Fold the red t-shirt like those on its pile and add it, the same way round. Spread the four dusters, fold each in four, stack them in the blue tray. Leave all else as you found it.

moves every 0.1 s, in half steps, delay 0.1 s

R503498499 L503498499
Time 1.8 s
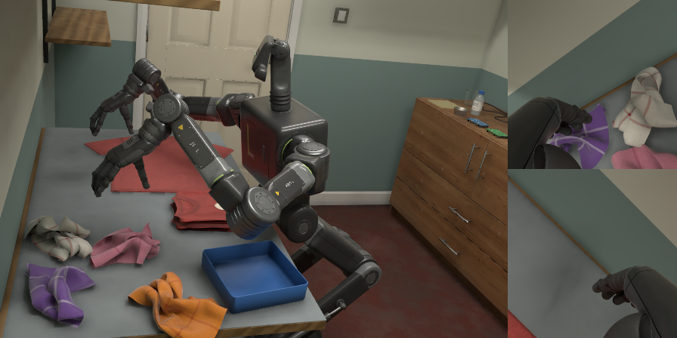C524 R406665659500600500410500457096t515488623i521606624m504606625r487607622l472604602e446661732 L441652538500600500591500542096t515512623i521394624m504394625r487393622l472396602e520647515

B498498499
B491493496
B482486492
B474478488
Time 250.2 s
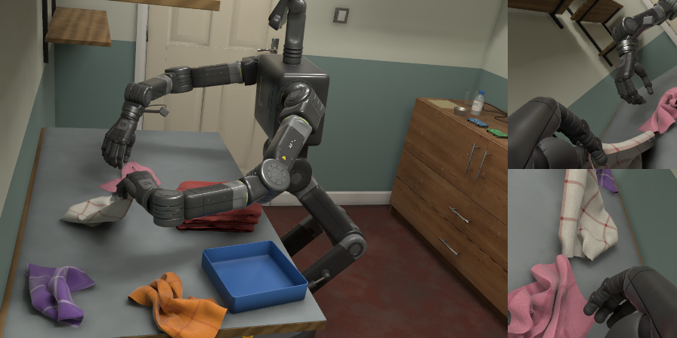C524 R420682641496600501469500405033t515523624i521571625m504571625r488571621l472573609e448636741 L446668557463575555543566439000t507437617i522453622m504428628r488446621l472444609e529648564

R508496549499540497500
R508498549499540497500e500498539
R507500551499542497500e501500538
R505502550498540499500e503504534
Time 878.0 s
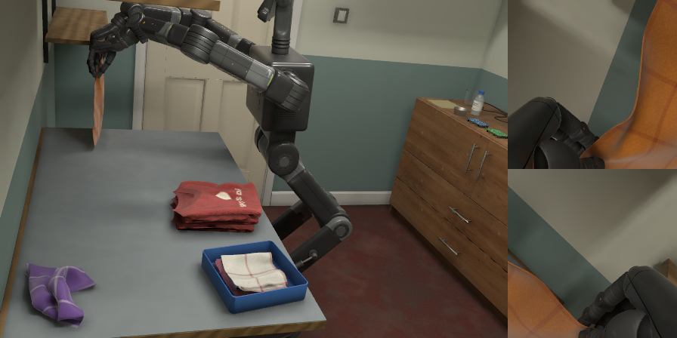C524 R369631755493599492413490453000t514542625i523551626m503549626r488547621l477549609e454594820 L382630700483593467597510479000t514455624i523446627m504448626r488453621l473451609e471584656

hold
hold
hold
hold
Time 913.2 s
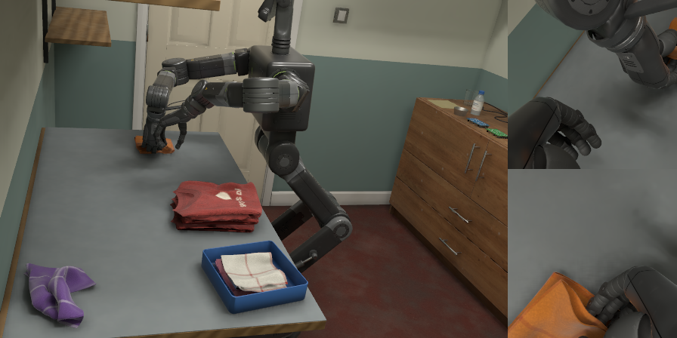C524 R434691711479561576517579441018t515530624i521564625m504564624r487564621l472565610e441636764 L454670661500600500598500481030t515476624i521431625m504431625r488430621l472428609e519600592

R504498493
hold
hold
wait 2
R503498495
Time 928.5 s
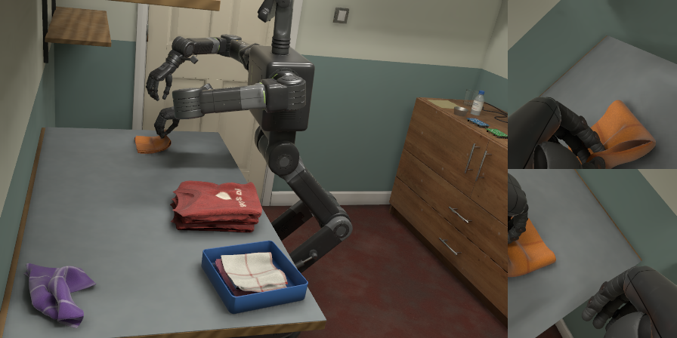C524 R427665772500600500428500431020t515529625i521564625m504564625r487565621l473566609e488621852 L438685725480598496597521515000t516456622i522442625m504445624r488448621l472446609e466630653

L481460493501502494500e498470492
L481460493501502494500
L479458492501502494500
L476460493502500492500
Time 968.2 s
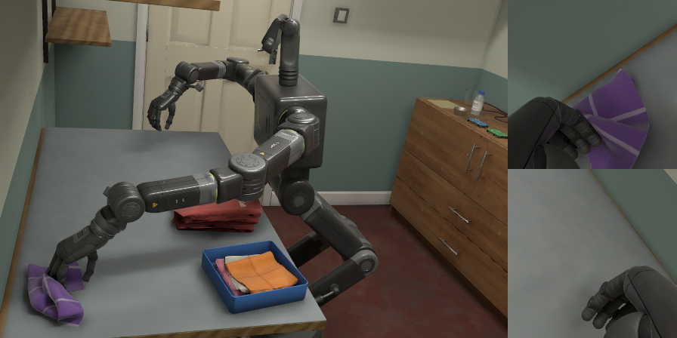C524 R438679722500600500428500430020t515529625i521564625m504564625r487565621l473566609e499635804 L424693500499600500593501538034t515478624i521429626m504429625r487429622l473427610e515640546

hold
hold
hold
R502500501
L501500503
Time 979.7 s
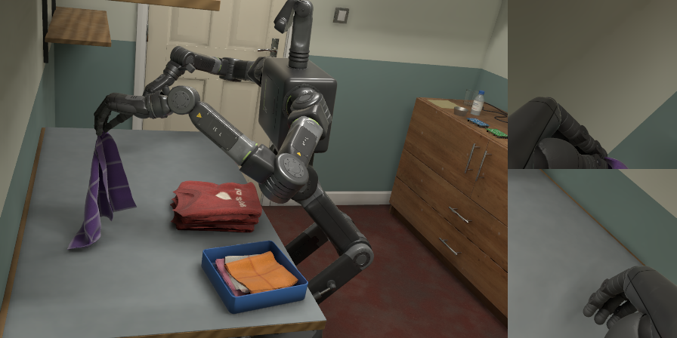C524 R431663716507599487415499448031t514524624i521570626m504570625r487571622l473573609e492637797 L423623564444583503582556497000t516458626i521448626m504452625r487453622l473451609e535636543

R478496482481524489500i500501500 L494472578501510510500
R481498482478522490500i500501500m500501500r500501500l499501500 L496474577499512509500
R482500480472514488500i500501500 L499474576500512507500
R481500482468508488500t500499500i500501500r500501500l500502500 L502474575500510507500
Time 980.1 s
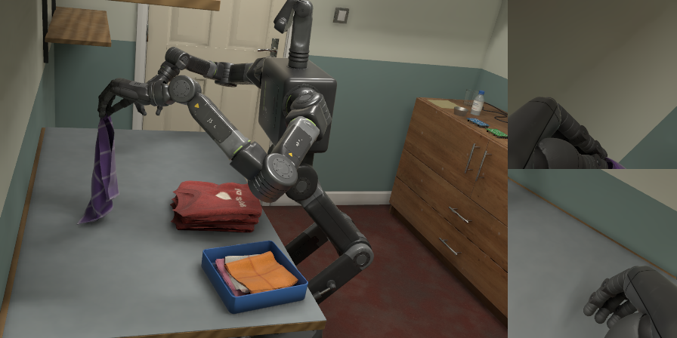C524 R426663712512595472407500462034t515522624i521571626m504571625r487572622l473574609e490641794 L421618580439579508578562490000t516458626i521448626m504452625r487453622l473451609e528638546

R482500483465506489500i500501500r500501500l500501500e507510500 L503476574501510505500
R485500482465506489500t500499500i500501500m500501500r500502500l500501500 L504478576501510505500
R485500482465504489500 L505478575501510505500
R485502482467504490500t500499500i500501500m500501500l500501500 L506480573501508505500
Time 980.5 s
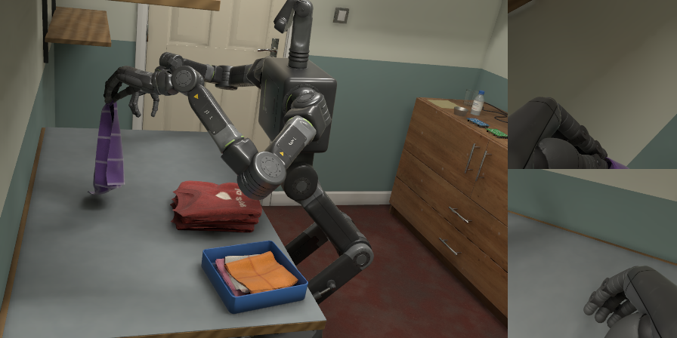C524 R423663707518584449406500466036t515521624i521572626m504572625r487573622l473575609e491644793 L421613596436576512575565486000t516458626i521448626m504452625r487453622l473451609e521638549

R487502483467504490500 L508482572501508505500
R491502483469504489500t500498500i500501500m500501500r500501500l500501500 L509484571501510505500
R493502484469504489500i500501500l500501500 L511484567500510504500
R494500483471506490500i500501500m500502500l500502500 L511486564501508503500
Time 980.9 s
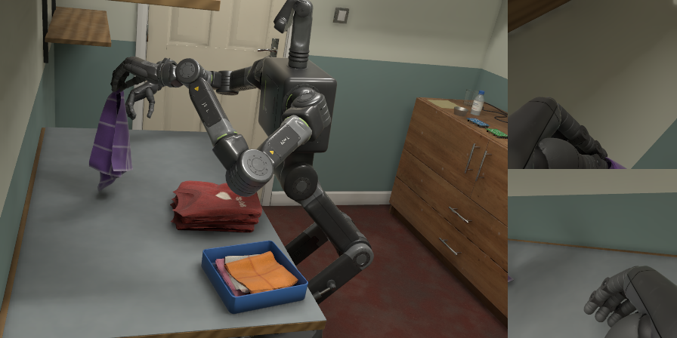C524 R420663704522571433405500468037t515521624i521573626m504573625r487574622l473576609e492648792 L422610609435574516572567482000t516458626i521448626m504452625r487453622l473451609e516639553

R498502485473504491500i500501500l500501500 L513488561502508504500
R499500486475504492500t500499500i500501500r500501500l500501500 L512490558502508504500
R500500488479504492500 L514492555500508504500
R500500488482502494500t500498500i500501500m500501500r500501500l500501500 L513492552501506503500e475496518
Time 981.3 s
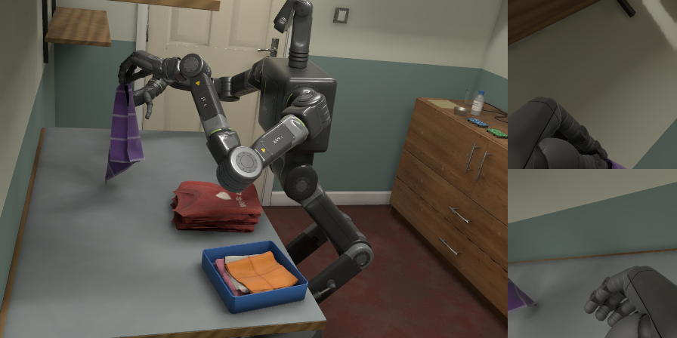C524 R419663700524553419404500472040t515519624i521574626m504575625r487575622l473577609e494655789 L425608624434572521569569478000t516458626i521448626m504452625r487453622l473451609e508640559

R501500494489500496500t500499500 L514494550501506503500
Rt500499500i500502500r500501500l500501500 L515494546501506503500
Rt500499500i500501500l500501500 L514494543500506500500
L514494536500506500500
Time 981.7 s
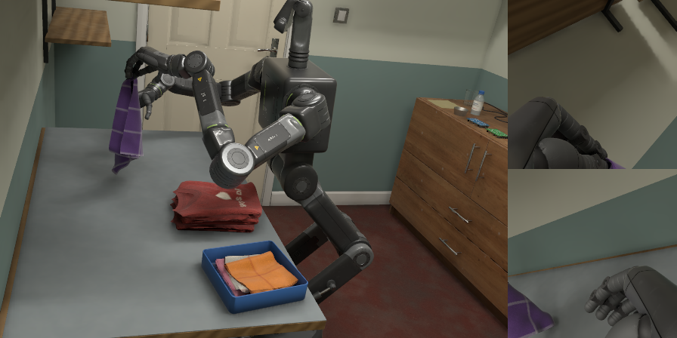C524 R419663699525547415404501472043t515518624i521576626m504576625r487576622l473578609e495657788 L427607634434571524567570476000t516458626i521448626m504452625r487453622l473451609e504640562

L510496522
L507498509
hold
hold
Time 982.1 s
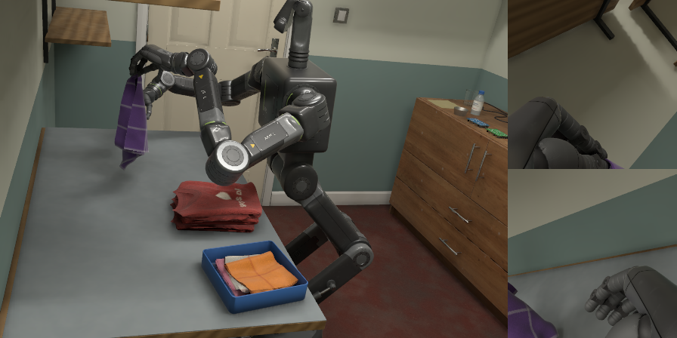C524 R419663699525547415404501472043t515517624i521576626m504576625r487576622l473579609e495657788 L428607638434571525566570474000t516458626i521448626m504452625r487453622l473451609e502639564

hold
hold
L502498497
R504496498 L503498495
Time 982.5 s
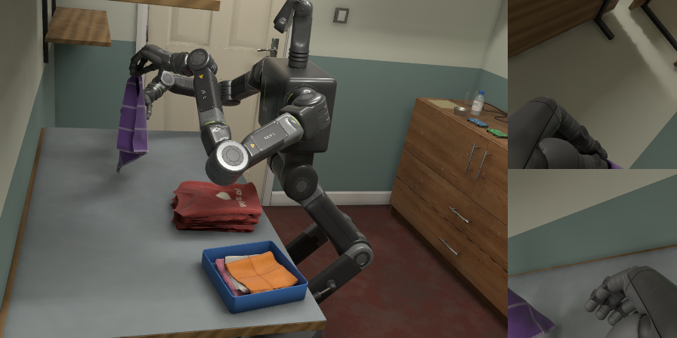C524 R419663699525547415404501472043t515517624i521576626m504576625r487576622l473579609e495657788 L428607638435571525566570474000t516458626i521448626m504452625r487453622l473451609e502639564

hold
L504498498
hold
hold
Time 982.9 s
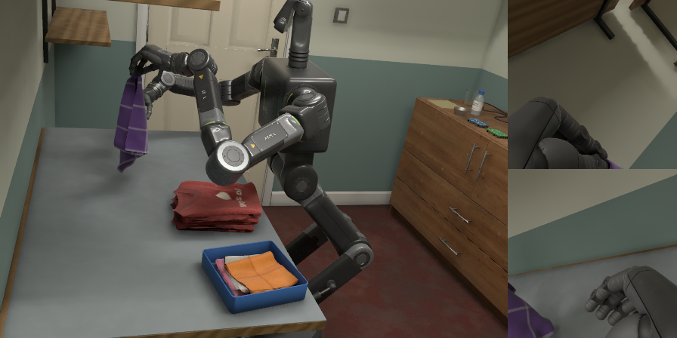C524 R419663698525547415404501472043t515517624i521576626m504576625r487576622l473579609e495657788 L429607638435571525566570474000t516458626i521448626m504452625r487453622l473451609e502640563

hold
hold
hold
hold
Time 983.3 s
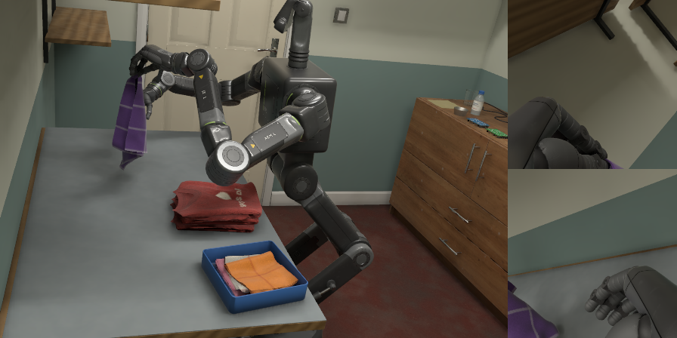C524 R419663698525547415404501472043t515517624i521576626m504576625r487576622l473579609e495657788 L429607638435571525566570474000t516458626i521448626m504452625r487453622l473451609e502640563

hold
hold
hold
hold
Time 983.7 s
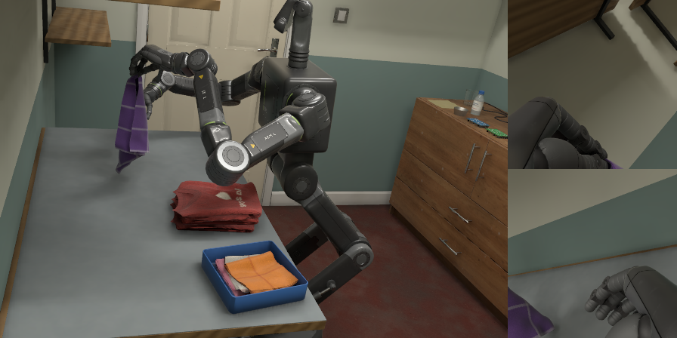C524 R419663698525547415404501472043t515517624i521576626m504576625r487576622l473579609e495657788 L429607638435571525566570474000t516458626i521448626m504452625r487453622l473451609e502640563

hold
hold
hold
hold
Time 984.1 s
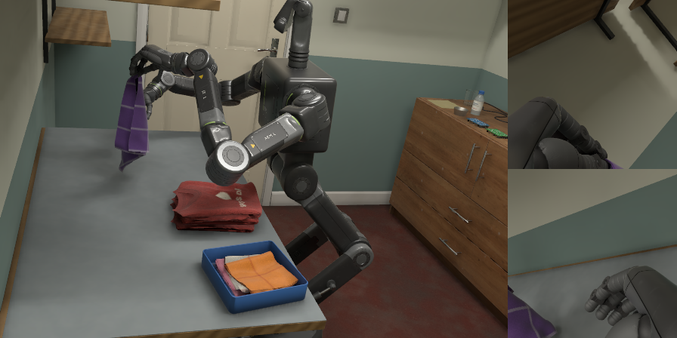C524 R419663698525547415404501472043t515517624i521576626m504576625r487576622l473579609e495657788 L429607638435571525566570474000t516458626i521448626m504452625r487453622l473451609e502640563

hold
hold
hold
hold
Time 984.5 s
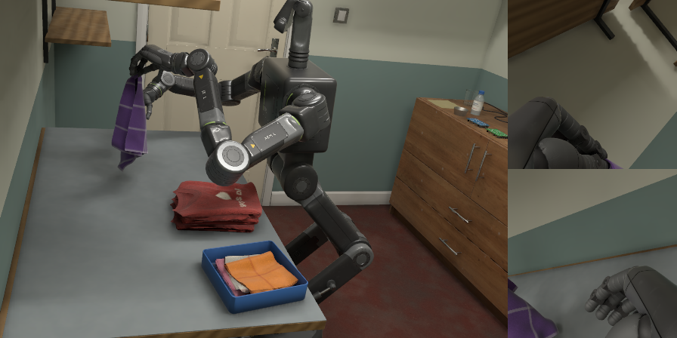C524 R419663698525547415404501472043t515517624i521576626m504576625r487576622l473579609e495657788 L429607638435571525566570474000t516458626i521448626m504452625r487453622l473451609e502640563

hold
hold
hold
hold
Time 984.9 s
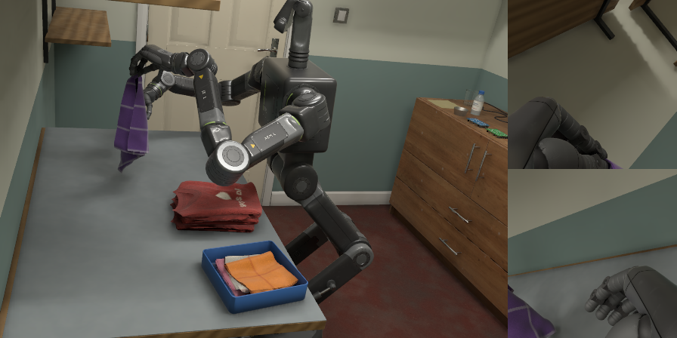C524 R419663698525547415404501472043t515517624i521576626m504576625r487576622l473579609e495657788 L429607638435571525566570474000t516458626i521448626m504452625r487453622l473451609e502640563

hold
hold
hold
hold
